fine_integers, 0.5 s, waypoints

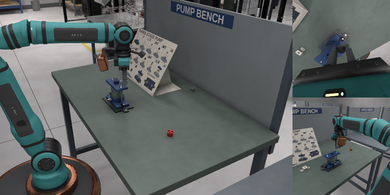R 444 -135 156, 0 -1 -100, -51 -86 1, 26. Camera -152 -1163 694, 51 72 -47, 82 -57 0
44392,-13481,15576,30180,-8336,71,2595

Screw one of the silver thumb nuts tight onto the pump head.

43435,-11083,15022,30442,-7752,4,1653
